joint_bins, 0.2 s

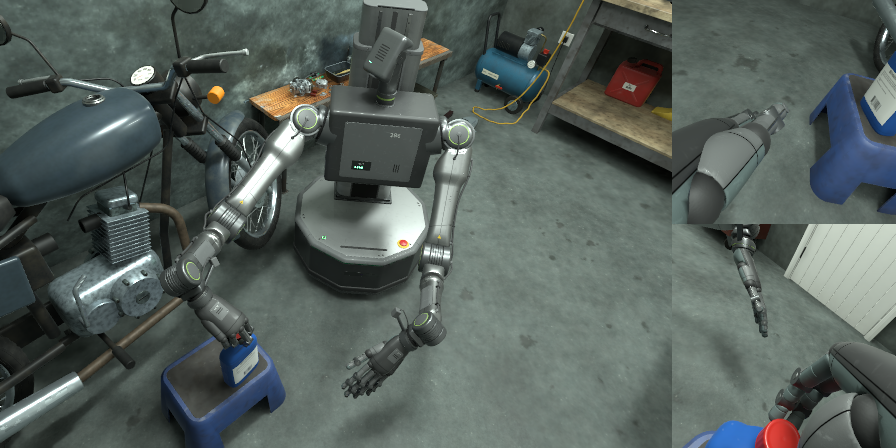R joints 51 38 61 69 -100 -51, 742 -390 444, -10 6 -99, 47 88 0, 34, tips 18 29 149, 29 80 150, 8 81 150, -12 48 79, -26 47 71. L joints 44 -1 65 43 -85 12, 700 -31 310, -47 -53 -71, -87 42 26, 35, tips 66 -124 88, 32 -171 115, 6 -182 122, -21 -172 116, -47 -147 101. Torso joints 193. Camera 1373 -192 1527, -71 4 -70, -3 100 9

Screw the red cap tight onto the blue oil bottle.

128 128 128 128 128 128 38 130 148 123 127 119 125 127 119 125 128 128 125 129 128 125 120 136 146 108 127 127 78 128 128 128 128 128 128 128 128 128 128 128 128 128 128 128 128
